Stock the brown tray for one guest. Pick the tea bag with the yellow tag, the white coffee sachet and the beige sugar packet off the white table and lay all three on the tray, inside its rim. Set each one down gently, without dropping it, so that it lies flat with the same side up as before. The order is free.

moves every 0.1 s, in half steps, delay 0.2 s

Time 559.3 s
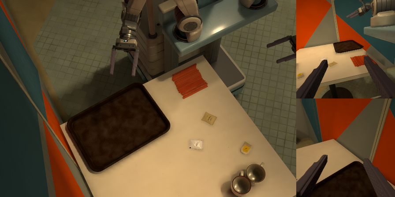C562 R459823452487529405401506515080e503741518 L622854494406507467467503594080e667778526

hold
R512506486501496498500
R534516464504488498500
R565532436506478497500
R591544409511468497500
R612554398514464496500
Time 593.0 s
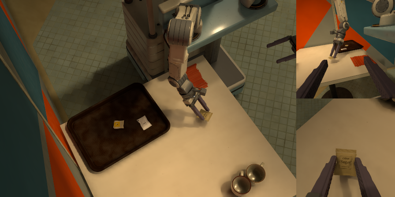C562 R546890438551581470450499414040e516766460 L622854494406507467467503594080e667778525

hold
hold
R500500500
hold
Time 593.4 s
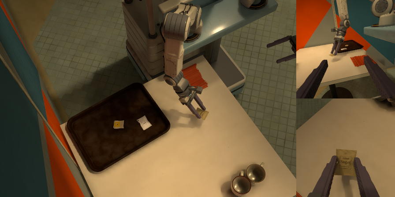C562 R543888438551581470450499414037e512763464 L622854494406507467467503594080e667778526

hold
R500500500500500500503
hold
R500500500500500500497
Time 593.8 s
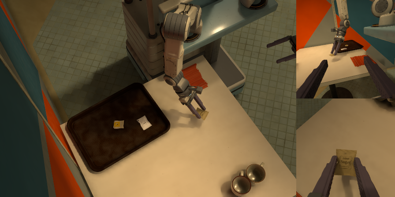C562 R543888438551581470450499414038e512763464 L622854494406507467467503594080e667778526

hold
R483498502502506501500
R454496499503516499500
R418494499503530499500
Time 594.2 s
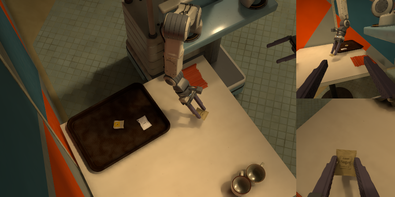C562 R543888438551581470450499414037e512763464 L622854494406507467467503594080e667778526

R387494500501542498500
R369494503500550500503
R360494507500554500500
R360494512500554500500
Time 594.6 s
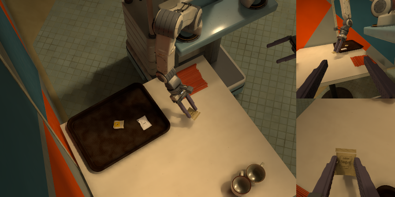C562 R530887438546581462436501423037e505762467 L622854494406507467467503594080e667778525

R359494516500554500497
R361498522499554502500
R361500526499554502500
R362506532501554503500
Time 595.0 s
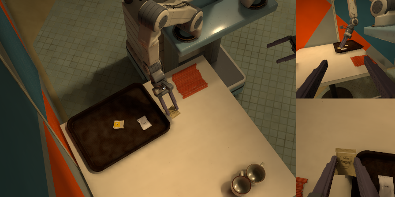C562 R507886440533580450416501446037e492761476 L622854494406507467467503594080e667778526

R363510537502554501500
R365520542502554501500
R366530548500554500503
R381542547500546500500
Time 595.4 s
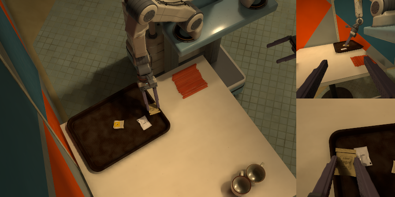C562 R485887446516581443404500473037e482762485 L622854494406507467467503594080e667778525

R403552541500536500500
R432554530499522502497
R460552518
R478542510
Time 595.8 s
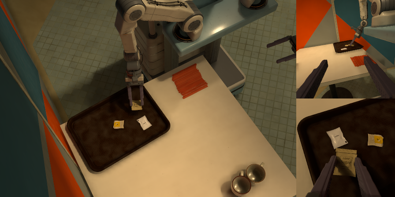C562 R467894453502580441400501497040e471768492 L622854494406507467467503594080e667778525

R491530504502502501500
R496518502
hold
R500504500500500500503
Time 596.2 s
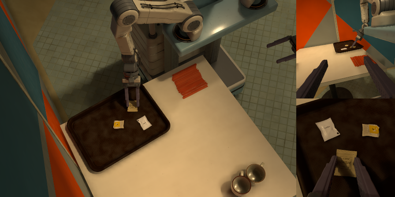C562 R463900455500580440400500501037e464775493 L622854494406507467467503594080e667778526

hold
R500500500500500500497
hold
hold
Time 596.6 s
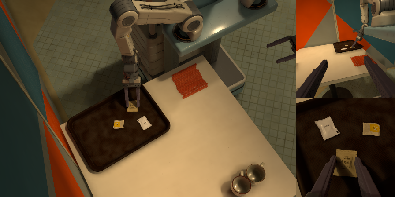C562 R463901455500581441400500501039e464776493 L622854494406507467467503594080e667778526

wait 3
R500500500500500500540
R500500500500500500540
R500500500500500500540
hold
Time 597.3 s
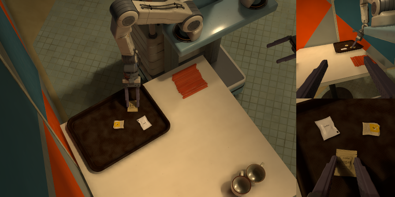C562 R463901455500581441400500501037e464776493 L622854494406507467467503594080e667778526

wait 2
R500496500
R499484502
R500464504
R500440516
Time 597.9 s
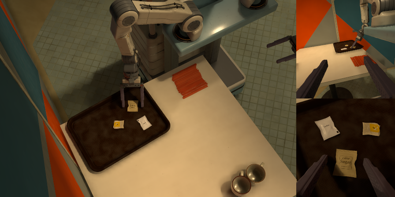C562 R463901455500581441400500501080e464776493 L622854494406507467467503594080e667778526

R501422531
R499412550
R499412562
R501422567
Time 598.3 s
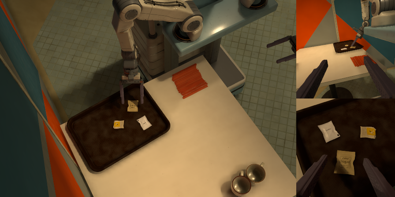C562 R463893457499581441400500501080e468768497 L622854494406507467467503594080e667778525

R501436563
R500458544
hold
hold
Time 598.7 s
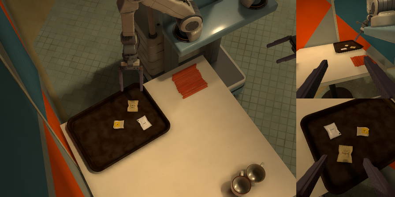C562 R463880467499581441400500501080e476756508 L622854494406507467467503594080e667778525

hold
R500500500
hold
hold
